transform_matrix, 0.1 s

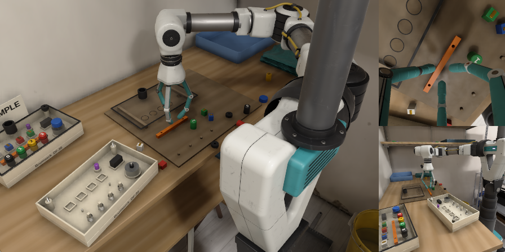R 493 -182 57, 0 0 -100, -100 -2 0, 28, tips 0 -20 199, 18 10 200, -18 10 200. Base. Camera -127 376 711, 54 -55 -64, -71 -70 0
matrix: 0.018 -1.000 0.000 0.493 -1.000 -0.018 -0.001 -0.182 0.001 0.000 -1.000 0.057; gripper: 0.028; thumb: 0.000 -0.020 0.199; index: 0.018 0.010 0.200; middle: -0.018 0.010 0.200
base: 0.000 0.000 0.000

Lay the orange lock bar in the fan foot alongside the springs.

matrix: 0.018 -1.000 0.001 0.492 -1.000 -0.018 0.000 -0.181 0.000 -0.001 -1.000 0.049; index: 0.017 0.010 0.200; middle: -0.018 0.010 0.199
